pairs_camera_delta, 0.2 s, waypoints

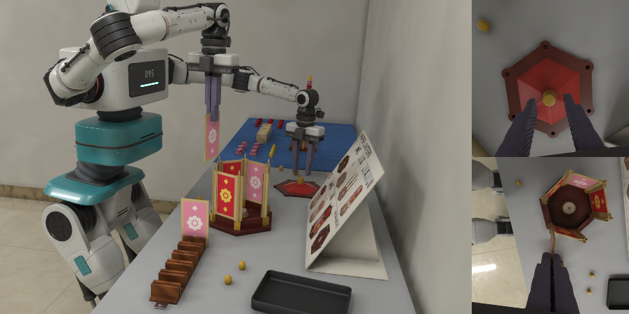R -63 -109 1192, -4 96 28, 87 16 -46, 2. L 235 48 1587, -3 96 28, 80 19 -56, 40. Base. Camera 559, 3 -96 -28

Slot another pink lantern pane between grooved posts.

R: position x=+9 y=-2 z=+40 rotation rx=+0.6 ry=-14.6 rz=-4.4 grip=-2 | L: position x=+0 y=+0 z=+0 | base forward=+0 left=+0 turn_left=+0.0
